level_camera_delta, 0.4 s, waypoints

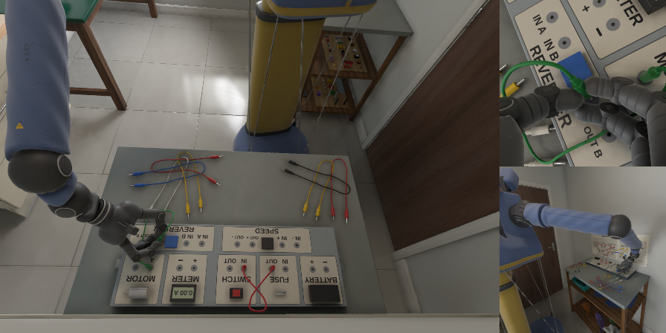R -207 744 191, 52 85 -9, -47 19 -86, 0, tips 0 -11 159, 15 11 161, -15 2 158. Base. Camera 793, 7 86 51, 100 -8 0

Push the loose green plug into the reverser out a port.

R491502499505505507501t500509495i500491495m500498499 B500500500
